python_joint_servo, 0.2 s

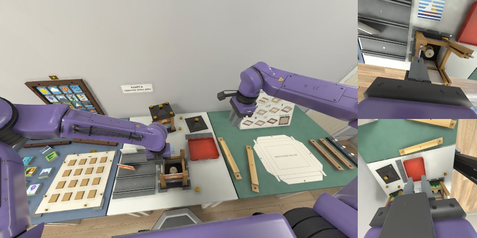R joints 143 62 47 113 79 106 -80, 450 -290 303, 0 0 -100, -100 3 0, 22. L joints 121 23 57 122 -54 -71 -75, 362 46 161, -1 0 -100, -1 -100 0, 2. Torso joints 787. Base. Camera 129 -9 702, 67 -8 -74, -11 -99 0
right.servo_j([2.496, 1.079, 0.828, 1.970, 1.386, 1.845, -1.401])
right.gripper.move(0.022)
left.servo_j([2.104, 0.408, 1.003, 2.131, -0.942, -1.236, -1.306])
left.gripper.move(0.002)
torso.move(0.787)
base.move(0.000, 0.000, 0.000)

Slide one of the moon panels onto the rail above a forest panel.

right.servo_j([2.496, 1.080, 0.828, 1.970, 1.386, 1.846, -1.403])
left.servo_j([2.090, 0.403, 0.998, 2.128, -0.961, -1.228, -1.301])
left.gripper.move(0.000)
